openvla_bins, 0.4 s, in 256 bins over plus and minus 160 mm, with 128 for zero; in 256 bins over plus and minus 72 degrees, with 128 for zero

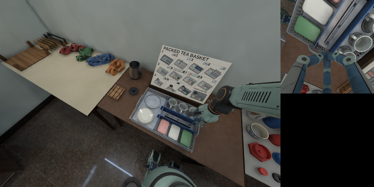R 336 157 552, -1 57 82, 40 -75 53, 1, tips 0 -10 146, 6 4 145, -7 4 145. Base. Head 28 58. Camera 698, 0 -53 -85

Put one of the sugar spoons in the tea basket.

128 132 135 128 128 128 0 128 129 128 129 128 128 128 128 128 128 128 128 128 128
